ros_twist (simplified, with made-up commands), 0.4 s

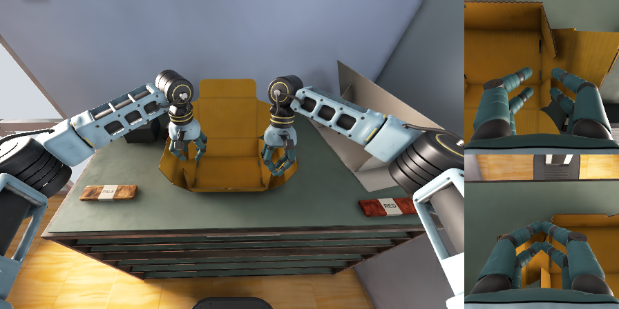R 472 -131 926, -35 -1 -94, -2 100 0, 0, tips 19 -5 131, 19 7 131, -19 6 131, -19 -7 131. L 534 131 925, 0 0 -100, -1 100 0, 28, tips 18 22 132, 19 -22 131, -19 -22 131, -19 22 131. Base. Head 0 48. Camera 134 0 1363, 67 0 -74, 0 -100 0

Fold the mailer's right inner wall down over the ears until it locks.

right_twist: {linear: {x: 0.038, y: 0.002, z: -0.043}, angular: {x: 0.00, y: 0.00, z: 0.00}}
right_gripper: {position: 0.000}
right_thumb: {thumb_x: 0.000, thumb_y: 0.000, thumb_z: 0.000}
right_index: {index_x: 0.000, index_y: 0.000, index_z: 0.000}
right_middle: {middle_x: 0.000, middle_y: 0.004, middle_z: 0.002}
right_ring: {ring_x: 0.000, ring_y: 0.000, ring_z: 0.000}
left_twist: {linear: {x: 0.000, y: -0.001, z: -0.001}, angular: {x: 0.00, y: 0.00, z: 0.00}}
left_gripper: {position: 0.028}
left_thumb: {thumb_x: 0.000, thumb_y: 0.000, thumb_z: 0.000}
left_index: {index_x: 0.000, index_y: 0.000, index_z: 0.000}
left_middle: {middle_x: 0.000, middle_y: 0.000, middle_z: 0.000}
left_ring: {ring_x: 0.000, ring_y: 0.000, ring_z: 0.000}
cmd_vel: {linear: {x: 0.000, y: 0.000}, angular: {z: 0.000}}
head: {pan: 0.00, tilt: 0.00}
